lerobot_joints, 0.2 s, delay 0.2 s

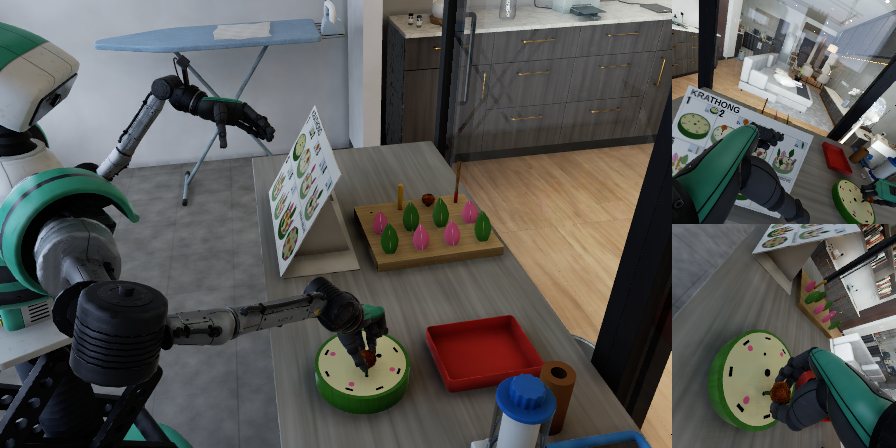R joints 63 108 -80 113 101 -31 -45, 390 -487 89, 12 -28 -95, 79 61 -8, 24, tips 15 26 124, 24 64 126, 6 66 125, -10 43 58, -21 41 52. L joints 43 21 -17 115 61 -76 59, 502 8 325, -12 -85 -51, -99 13 2, 96, tips 15 12 123, 21 -106 124, 4 -106 125, -13 -107 122, -28 -104 102. Torso joints 261. Base. Camera -143 -1039 867, 55 64 -54, 75 -66 -3
{"right_j1.pos": 63.0, "right_j2.pos": 108.1, "right_j3.pos": -79.9, "right_j4.pos": 112.9, "right_j5.pos": 100.9, "right_j6.pos": -30.8, "right_j7.pos": -45.4, "right_grip.pos": 25, "right_thumb_x.pos": 15.0, "right_thumb_y.pos": 25.5, "right_thumb_z.pos": 124.4, "right_index_x.pos": 23.9, "right_index_y.pos": 63.8, "right_index_z.pos": 125.6, "right_middle_x.pos": 5.7, "right_middle_y.pos": 65.7, "right_middle_z.pos": 125.5, "right_ring_x.pos": -9.7, "right_ring_y.pos": 42.6, "right_ring_z.pos": 57.9, "right_little_x.pos": -21.2, "right_little_y.pos": 41.4, "right_little_z.pos": 52.2, "left_j1.pos": 43.2, "left_j2.pos": 21.3, "left_j3.pos": -16.9, "left_j4.pos": 115.1, "left_j5.pos": 61.3, "left_j6.pos": -76.3, "left_j7.pos": 59.0, "left_grip.pos": 100, "left_thumb_x.pos": 15.0, "left_thumb_y.pos": 12.0, "left_thumb_z.pos": 123.1, "left_index_x.pos": 21.1, "left_index_y.pos": -105.6, "left_index_z.pos": 124.2, "left_middle_x.pos": 4.0, "left_middle_y.pos": -106.2, "left_middle_z.pos": 125.3, "left_ring_x.pos": -12.6, "left_ring_y.pos": -106.9, "left_ring_z.pos": 121.5, "left_little_x.pos": -28.1, "left_little_y.pos": -104.4, "left_little_z.pos": 102.2, "t1.pos": 261.3, "forward.pos": 0.0, "left.pos": 0.0, "turn_left.pos": 0.0}

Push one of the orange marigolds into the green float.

{"right_j1.pos": 62.7, "right_j2.pos": 108.1, "right_j3.pos": -80.9, "right_j4.pos": 113.0, "right_j5.pos": 100.6, "right_j6.pos": -28.9, "right_j7.pos": -45.7, "right_grip.pos": 10, "right_thumb_x.pos": 16.0, "right_thumb_y.pos": 33.1, "right_thumb_z.pos": 122.7, "right_index_x.pos": 23.5, "right_index_y.pos": 60.0, "right_index_z.pos": 124.7, "right_middle_x.pos": 6.3, "right_middle_y.pos": 62.8, "right_middle_z.pos": 124.4, "right_ring_x.pos": -9.8, "right_ring_y.pos": 42.3, "right_ring_z.pos": 58.1, "right_little_x.pos": -20.9, "right_little_y.pos": 41.5, "right_little_z.pos": 52.1, "left_j1.pos": 43.2, "left_j2.pos": 21.3, "left_j3.pos": -16.8, "left_j4.pos": 115.1, "left_j5.pos": 61.3, "left_j6.pos": -76.3, "left_j7.pos": 59.0, "left_grip.pos": 100, "left_thumb_x.pos": 15.0, "left_thumb_y.pos": 12.0, "left_thumb_z.pos": 123.1, "left_index_x.pos": 21.1, "left_index_y.pos": -105.6, "left_index_z.pos": 124.2, "left_middle_x.pos": 4.0, "left_middle_y.pos": -106.2, "left_middle_z.pos": 125.3, "left_ring_x.pos": -12.6, "left_ring_y.pos": -106.9, "left_ring_z.pos": 121.5, "left_little_x.pos": -28.1, "left_little_y.pos": -104.4, "left_little_z.pos": 102.2, "t1.pos": 261.3, "forward.pos": -0.2, "left.pos": 0.0, "turn_left.pos": 0.0}
